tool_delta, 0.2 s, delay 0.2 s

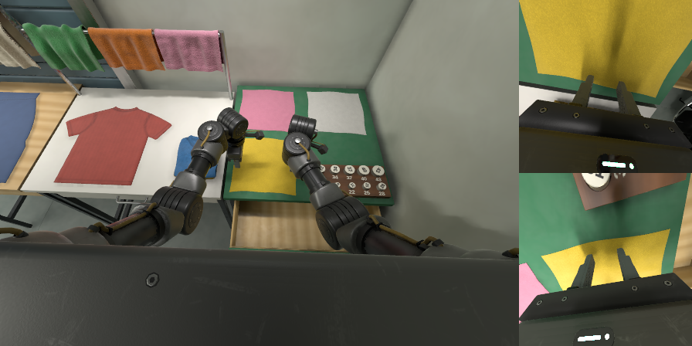R 128 727 434, 0 100 1, -6 1 -100, 42. L -82 728 452, 0 100 0, -6 0 -100, 42. Base. Camera 1564, 0 88 47, 100 0 0

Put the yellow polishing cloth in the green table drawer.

R500490519498500500500 L505496518500500500500 B500500500
